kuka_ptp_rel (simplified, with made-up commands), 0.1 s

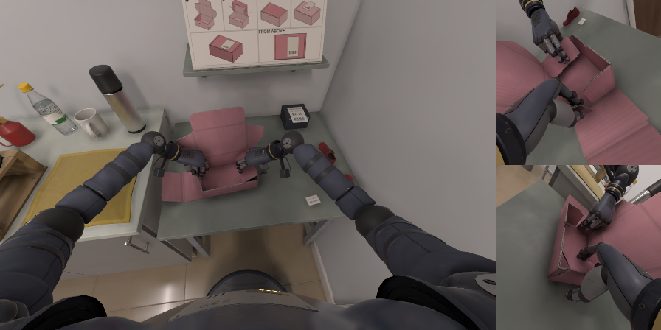R joints 33 21 -40 82 66 -66 -55, 536 -46 55, 12 8 -99, 13 99 9, 74, tips 15 6 124, 23 94 125, 7 97 125, -10 40 65, -21 39 58. L joints 41 35 -50 74 85 -66 -67, 544 170 40, 4 0 -100, -9 100 -1, 0, tips 13 -37 124, 23 -49 125, 7 -51 124, -10 -43 55, -22 -42 51. Torso joints 770. Base. Head -3 54. Camera 118 -5 672, 59 -3 -81, -5 -100 0

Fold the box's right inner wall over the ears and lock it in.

R: PTP_REL {A1 -0.55, A2 0.20, A3 0.05, A4 1.01, A5 -1.27, A6 0.44, A7 2.06}
R: GRIP(80.3)
R: SET_thumb({thumb_x 0.0, thumb_y -1.2, thumb_z 0.0})
R: SET_ring({ring_x 0.0, ring_y -0.1, ring_z 1.1})
